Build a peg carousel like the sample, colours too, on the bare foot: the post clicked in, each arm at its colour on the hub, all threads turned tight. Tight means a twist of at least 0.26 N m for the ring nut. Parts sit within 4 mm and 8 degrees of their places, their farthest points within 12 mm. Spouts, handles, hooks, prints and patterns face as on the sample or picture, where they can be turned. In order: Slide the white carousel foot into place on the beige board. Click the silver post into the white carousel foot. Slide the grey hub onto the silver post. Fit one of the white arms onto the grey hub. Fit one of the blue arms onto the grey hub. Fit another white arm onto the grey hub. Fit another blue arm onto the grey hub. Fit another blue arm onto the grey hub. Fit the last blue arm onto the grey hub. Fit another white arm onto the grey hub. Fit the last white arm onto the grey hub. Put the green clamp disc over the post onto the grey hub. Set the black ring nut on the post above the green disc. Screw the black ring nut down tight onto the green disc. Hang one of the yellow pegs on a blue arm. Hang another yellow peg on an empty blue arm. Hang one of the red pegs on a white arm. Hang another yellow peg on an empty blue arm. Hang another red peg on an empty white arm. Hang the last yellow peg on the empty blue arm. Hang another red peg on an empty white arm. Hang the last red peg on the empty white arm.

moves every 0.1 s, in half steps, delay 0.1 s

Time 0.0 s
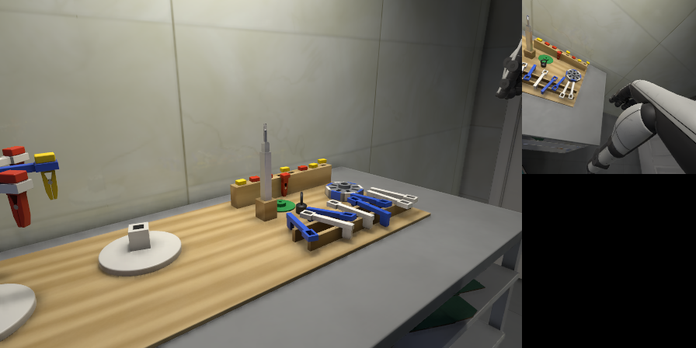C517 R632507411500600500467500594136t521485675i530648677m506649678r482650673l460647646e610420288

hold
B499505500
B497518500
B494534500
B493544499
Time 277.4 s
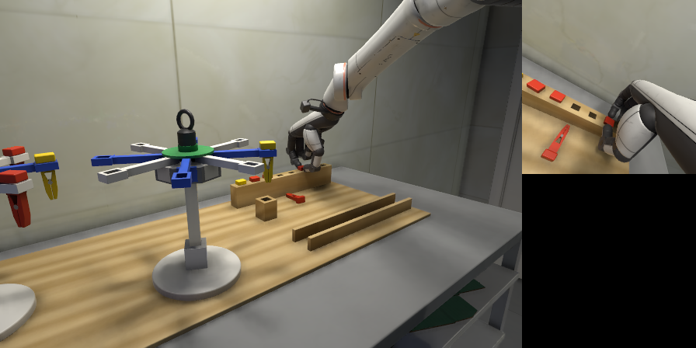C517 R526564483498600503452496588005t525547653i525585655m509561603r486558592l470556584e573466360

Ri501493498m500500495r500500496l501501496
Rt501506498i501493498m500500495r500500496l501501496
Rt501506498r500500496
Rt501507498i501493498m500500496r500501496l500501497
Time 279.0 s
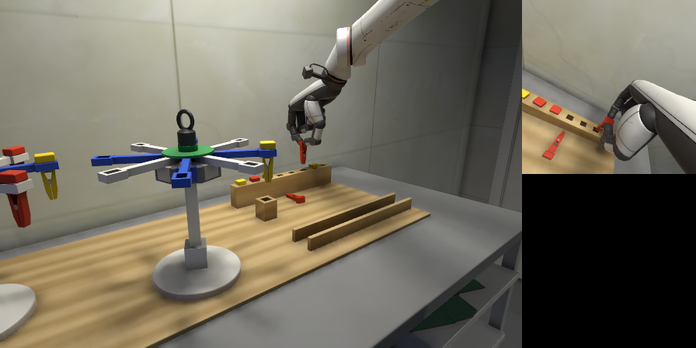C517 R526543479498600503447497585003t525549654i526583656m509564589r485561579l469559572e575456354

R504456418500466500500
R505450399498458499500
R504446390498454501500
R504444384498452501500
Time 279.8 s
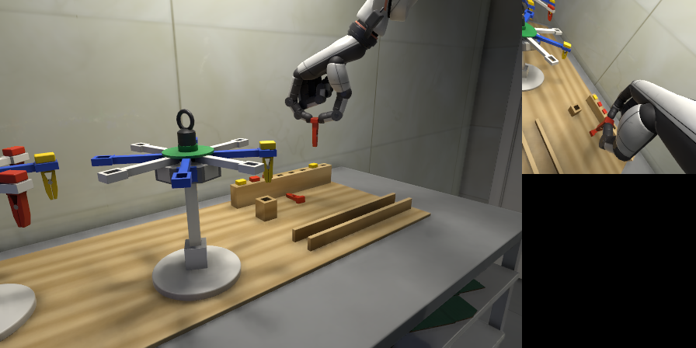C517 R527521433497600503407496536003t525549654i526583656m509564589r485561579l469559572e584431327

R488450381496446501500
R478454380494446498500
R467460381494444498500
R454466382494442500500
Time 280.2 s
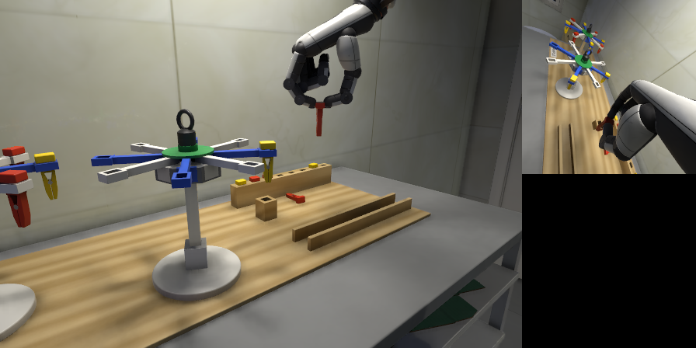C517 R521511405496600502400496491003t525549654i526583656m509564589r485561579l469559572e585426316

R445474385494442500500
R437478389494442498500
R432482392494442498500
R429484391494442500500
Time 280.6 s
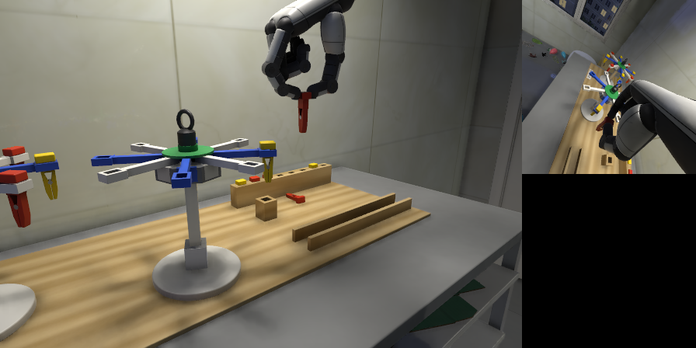C517 R510507384497600500411497455003t525549654i526583656m509564589r485561579l469559572e581425311

R433484396496444501500
R437484404496448499500
R447488419496458499500
R461492436496468501500
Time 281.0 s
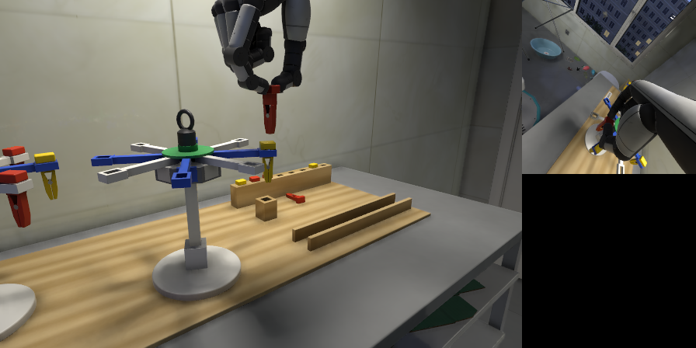C517 R496504363498600499434498425003t525549654i526583656m509564589r485561579l469559572e575426310

R475498457496478501500
R485510474496486501500
R495520490
R501524496
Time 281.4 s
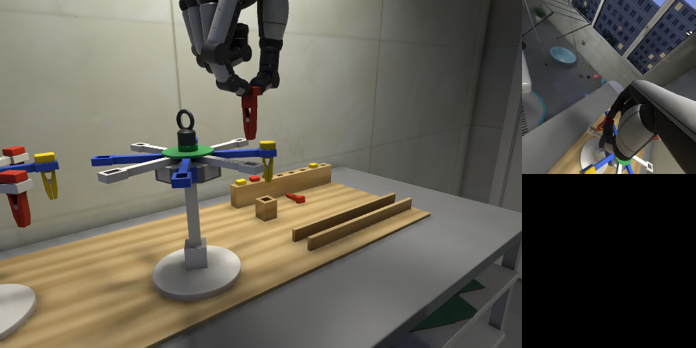C517 R492506357498600497443497418003t525549654i526583656m509564589r485561579l469559572e572427311

R502518499
R502508499
hold
hold
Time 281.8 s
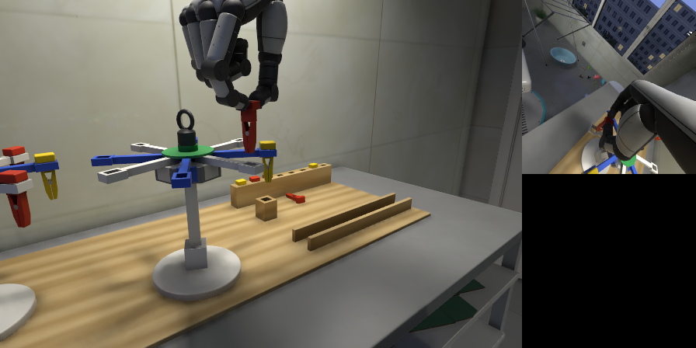C517 R492508357498600496443496418003t525549654i526583656m509564589r485561579l469559572e572427311

hold
hold
hold
R504498501
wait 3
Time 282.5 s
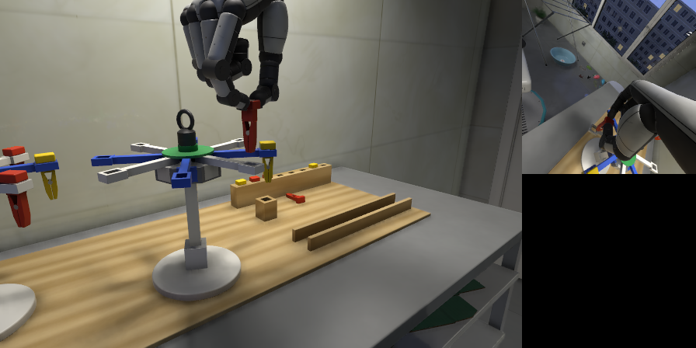C517 R492508357498600496443496418003t525549654i526583656m509564589r485561579l469559572e572427311

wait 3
R504508495502504501500
R503520490502506501500
R505528491502506501500
R504532495
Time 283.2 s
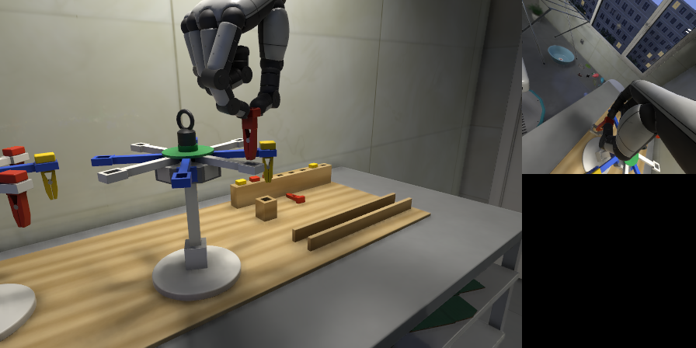C517 R492512356498600497440497420003t525549654i526583656m509564589r485561579l469559572e573426310

R502538499
R502542499
R502542499
R504540499
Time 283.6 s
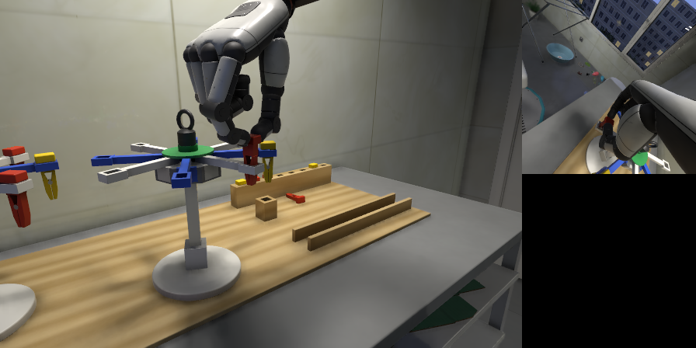C517 R492522356498600497440497420003t525549654i526583656m509564589r485561579l469559572e571427312

R504530501
R507522504
hold
R504500501
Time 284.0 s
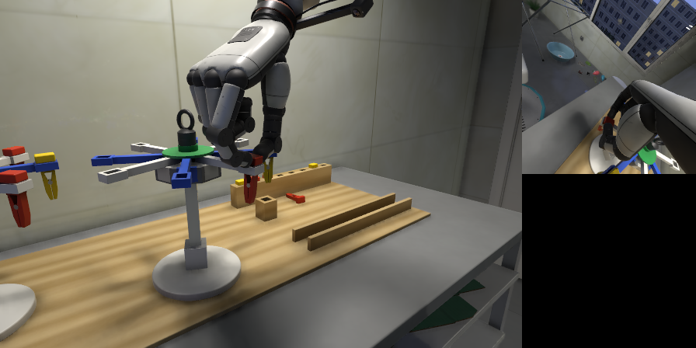C517 R493526357498600497440496420003t525550653i526583656m509564589r485561579l469559572e571428313

hold
hold
Rt500505498i501494497
Rt500502499i500498499
Rt500499500i500501500
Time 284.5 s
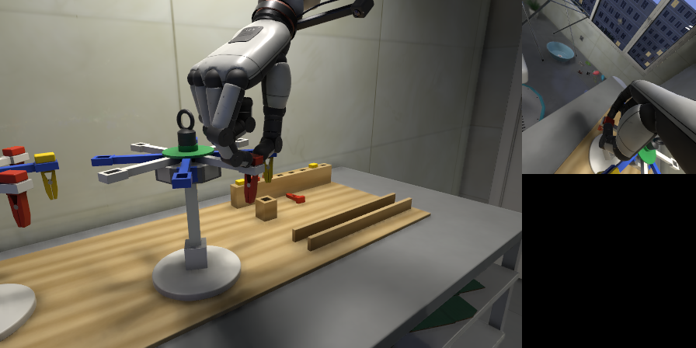C517 R493526357498600497440497420003t525549653i526583655m509564589r485561579l469559572e571428313

Rt500499500
Rt500498500i500502500
Rt500498500i499503501
Rt500494501i499506501m500499502r500499502l500499502
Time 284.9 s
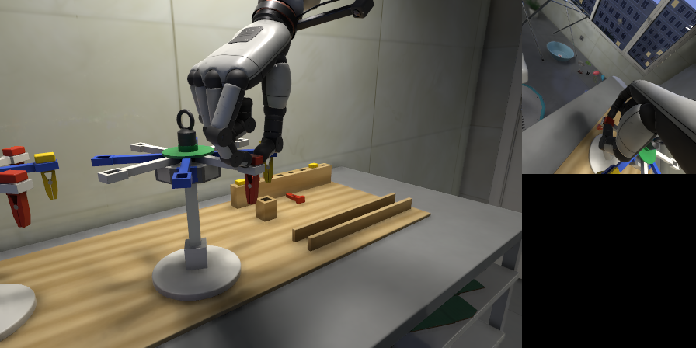C517 R493526357498600497440497420006t525547653i526585655m509564589r485561579l469559572e571428313

Rt500495501i499507502m500499508l500500504
Ri499506501m500499508r500497508l501497507
Ri500502500m500500509r500498505l501499504
R502492499m500499508r501496506l501498507
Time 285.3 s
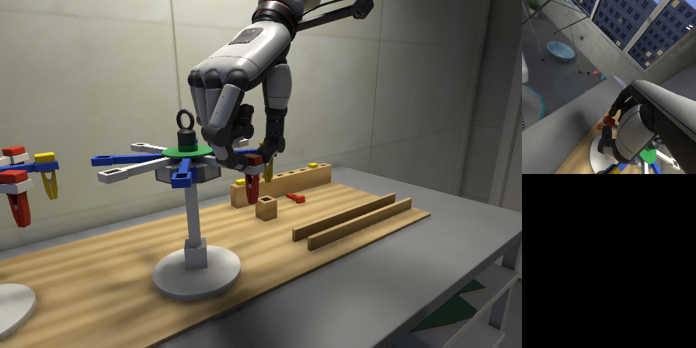C517 R493527357498600497440497420014t525542654i524592656m509562599r486558586l469557579e571428313

R502474499i500499500r500497505
R502454501500502500500m500500504r500498504l501498504
R505440510500504500500r500500503l501500502
R510440522500508500500r500501502l501500501
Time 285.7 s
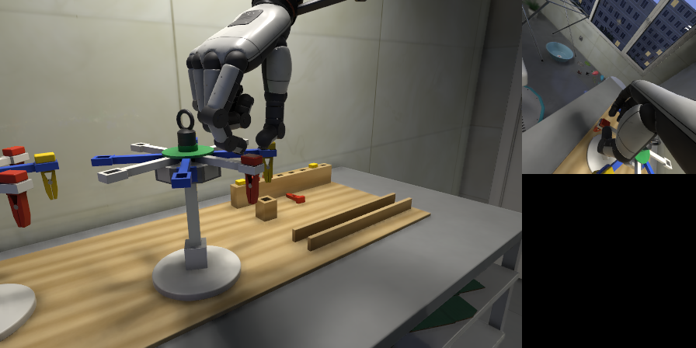C517 R493518358498600498438497421014t525542654i524592656m509562605r486555591l469555584e572427311

R514456538500514500500r500501502
R519482554498522499500r500501502
R527506575498530499500
R534520594500536500500
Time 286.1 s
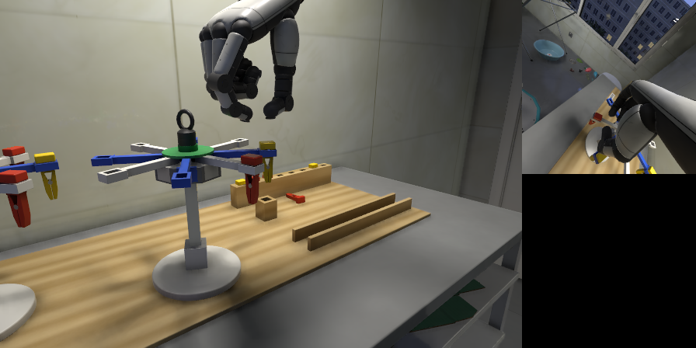C517 R497513369498600497427496432014t525542654i524592656m509562605r486557594l470556584e574427314

R537526605502540501500
R538528610502542499500
R539528612502544501500
R539528612504544501500
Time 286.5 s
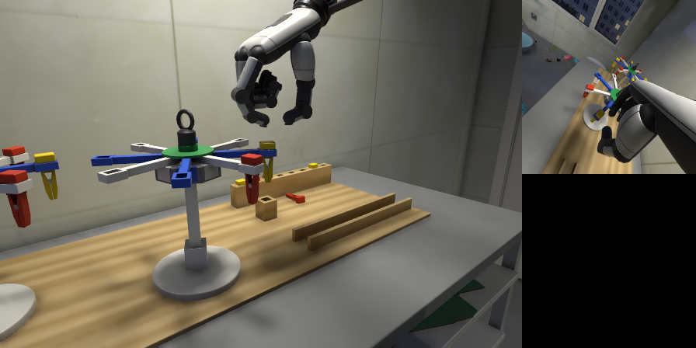C517 R504519393497600497409496458014t525542654i524592656m509562605r486557594l470556584e576431323

R539526612504544499500
R539526612504544499500
R538528610504542501500
R539528612504544501500
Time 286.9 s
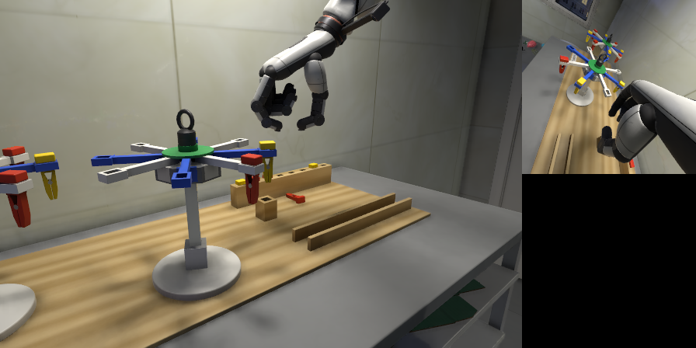C517 R512525417497600498401497489014t525542654i524592656m509562605r486557594l470556584e578436333

R539528614504544499500
R537526612504544499500
R539528614506544500500
R539528614506544500500
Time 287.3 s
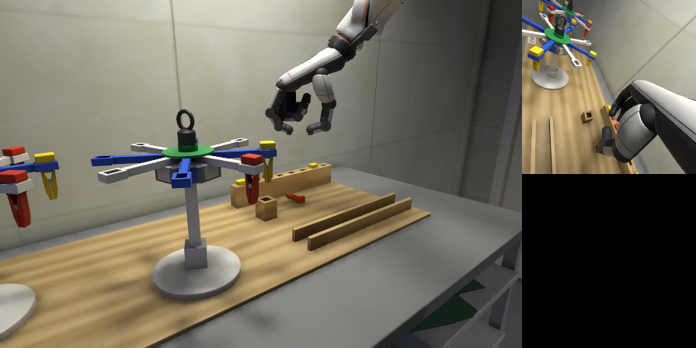C517 R520531442497600498402497522014t525542654i524592656m509562605r486557594l470556584e579444344

R535526611506544502500
R535526611504544501500
R537528613504544499500
R535528611506544500500
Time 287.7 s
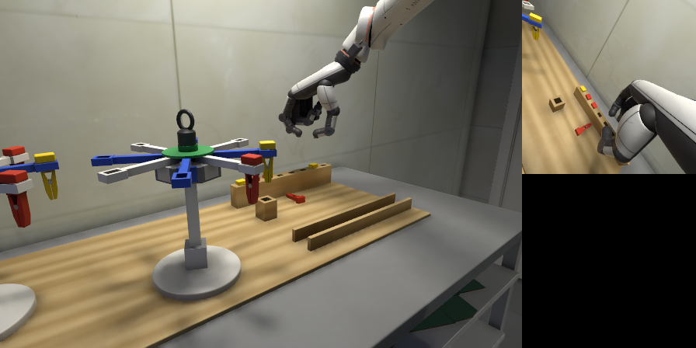C517 R528537467497600499414498552014t525542654i524592656m509562605r486557594l470556584e580456355

R532524602506540500500
R528520588504534499500
R518520564504524499500
R514524544504518499500
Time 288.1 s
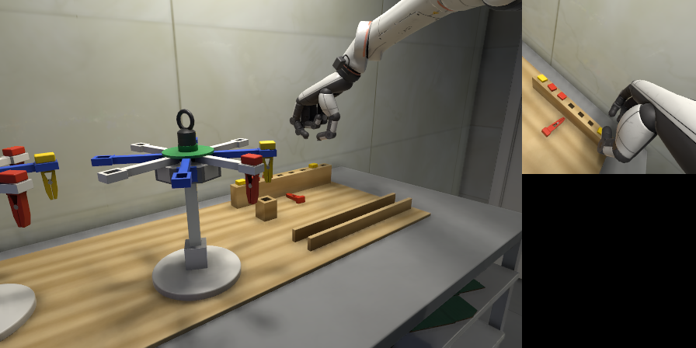C517 R534543486497600500430498571014t525542654i524592656m509562605r486557594l470556584e580471364

R508534523504510499500
R503544509504504499500
R499542502
R498528499
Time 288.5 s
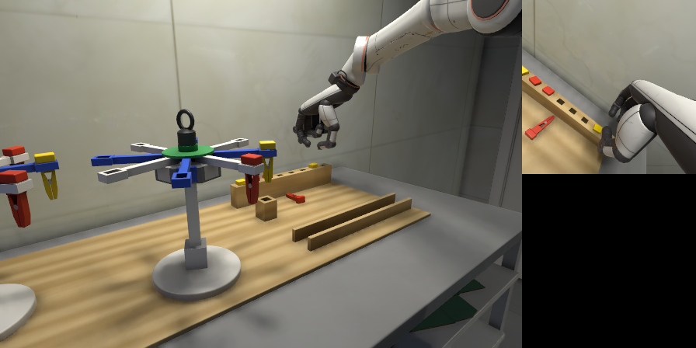C517 R535551489497600502434497575014t525542654i524592656m509562605r486557594l470556584e580475366

R499512498
hold
R501496498
hold
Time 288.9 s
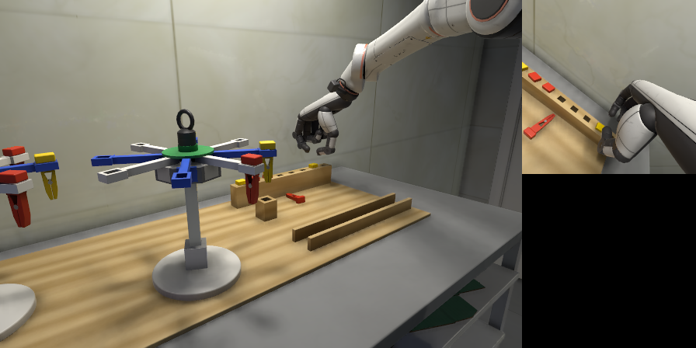C517 R535553489497600502433496575014t525542654i524592656m509562605r486557594l470556584e580475366

hold
hold
hold
hold
hold
hold
R499498498
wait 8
R501512496
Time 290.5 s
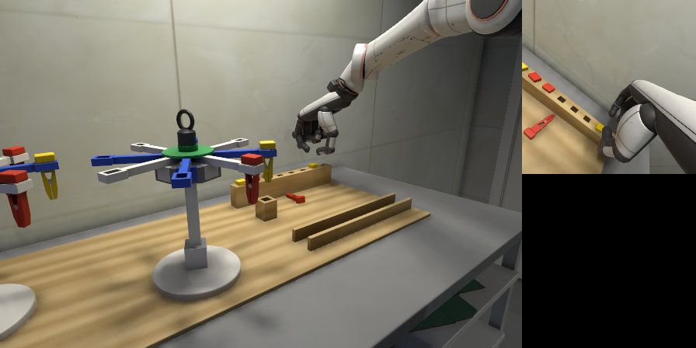C517 R535553489497600502433496575014t525542654i524592656m509562605r486557594l470556584e580475366

R503526497
R503536497
R503534497t500502500i501497500
R501530496t500501500i500498500
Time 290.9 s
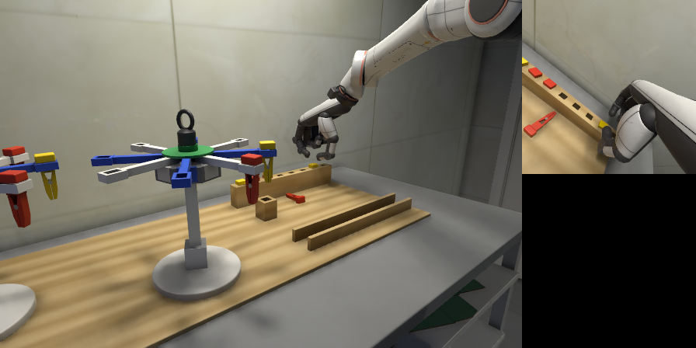C517 R535559489497600502433497574014t525542654i524592657m509562605r486557594l470556584e580477366

R501524496502498499500t500504499i500496499m500500497r500501497l500500498
R501516498t500504500i500497500m499500500r500501500l500499500
R501506498500500500500t500501499i500497499m499500500l501500500
R501502498t500504498i501495498m500500497r500500497l501501498
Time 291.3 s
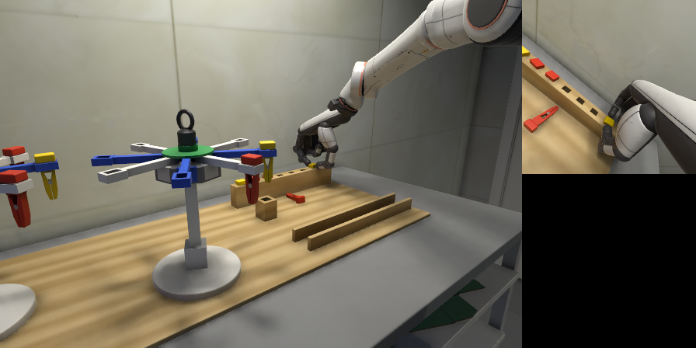C517 R535564489498600503433496574008t525546654i525588656m509562604r486557593l470555584e580478367

Rt500507497i501492497m500500495l501501496
Rm500500495r500500496
Rt501505499i501494499m500500496r500500496l501501497
Rt501505499m500500496r500500496l501501497
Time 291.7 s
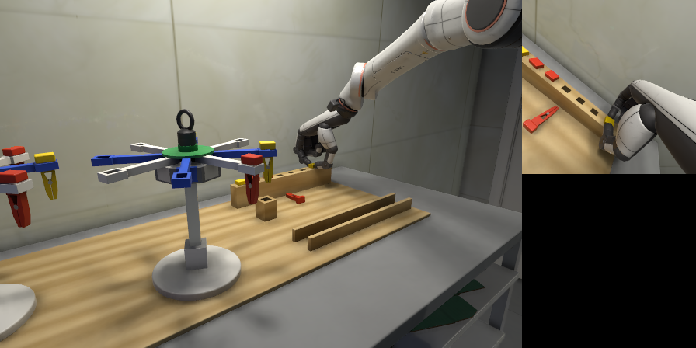C517 R535564489498600503433496574002t525549652i526584654m509562599r486557589l470556580e579478367

Rt501506498i501494498m500500496r499501496l500501497
Rt501507498i501493498m500500496r499501496l500500497
Rm500500496r500501496l500501497
Rm500501496r500501496l500501497
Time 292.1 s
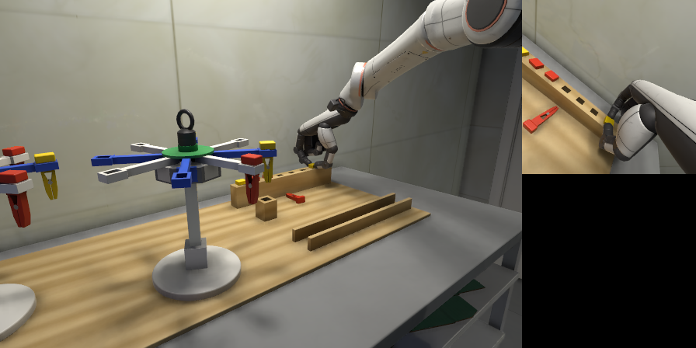C517 R535564489498600503433496574002t525549653i526583655m509562593r486558584l470557576e580478367

Ri501492497l500501497
R501498496t500508497m500502498r499502498l500501498
R503476497
R502450499
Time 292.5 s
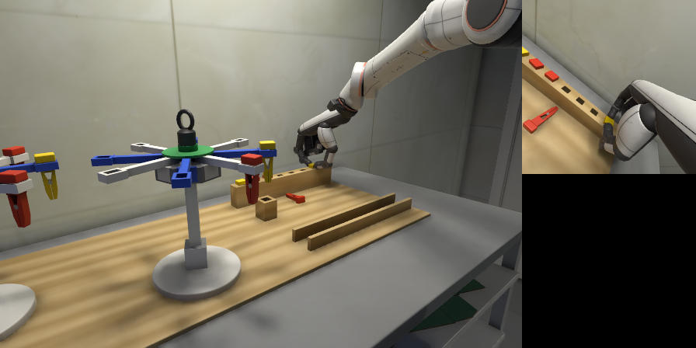C517 R535564489498600503433497574003t525550654i525583656m509564590r486560580l469559573e580477366

R501422498
R499416496
R493424481
R486440462500498500500
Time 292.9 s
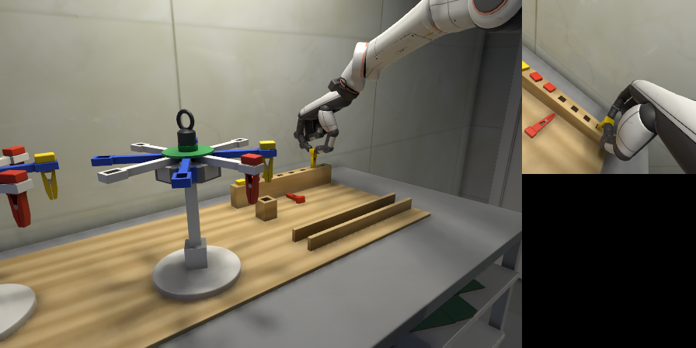C517 R535547487498600503433496574003t524550654i525583656m509564589r486560580l469559573e580470363

R473452437500496500500
R463458416
R457458399498496499500
R455456392498494499500
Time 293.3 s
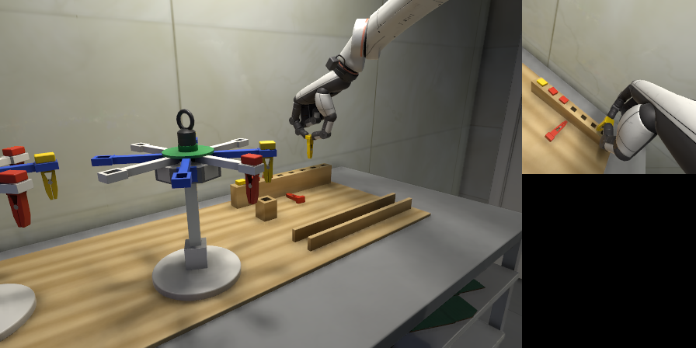C517 R528538473497600504432495573003t524550654i525583656m509564589r486560580l469559573e578451350

R454456390498494499500
R451454385498494499500
R453452387498494499500
R454454390496494499500
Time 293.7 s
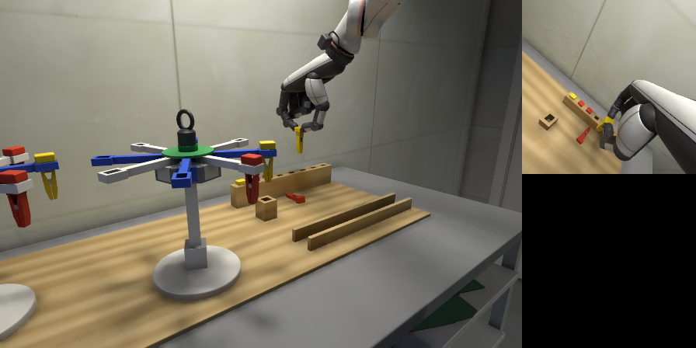C517 R518529449497600504429495570003t524550654i525583656m509564589r486560580l469559573e578435331

R454454390496494499500
R452454389496494499500
R451454387496492499500
R451456387496490499500
